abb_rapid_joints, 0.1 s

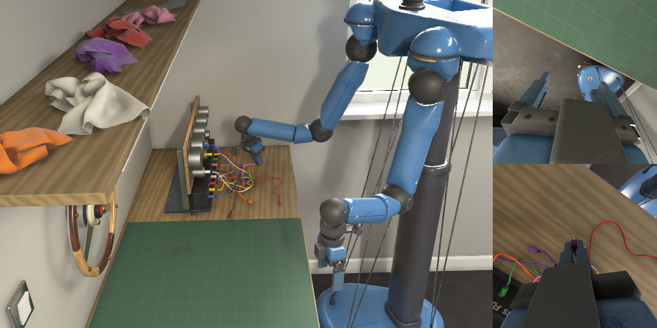R joints 26 15 83 -19 -110 121, 415 -450 926, -32 -18 -93, -48 88 0, 11. L joints 25 9 105 0 -114 -25, 439 386 982, 0 0 -100, 0 -100 0, 94. Torso joints 801. Base. Camera 926 1392 1958, -21 -85 -48, -97 26 -3
T_ROB_R: MoveAbsJ [25.5,15.3,83.0,-18.5,-110.3,121.2], vmax, fine, tool0;
T_ROB_R: g_MoveTo 10.9;
T_ROB_L: MoveAbsJ [25.4,8.8,104.9,0.0,-113.6,-25.4], vmax, fine, tool0;
T_ROB_L: g_MoveTo 94.0;
Set_torso [800.6];
Set_base [0.0,0.0,0.0];

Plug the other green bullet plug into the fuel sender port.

T_ROB_R: MoveAbsJ [26.3,17.1,77.5,-23.4,-105.9,113.3], vmax, fine, tool0;
T_ROB_R: g_MoveTo 0.0;
Set_base [0.1,-0.1,0.0];
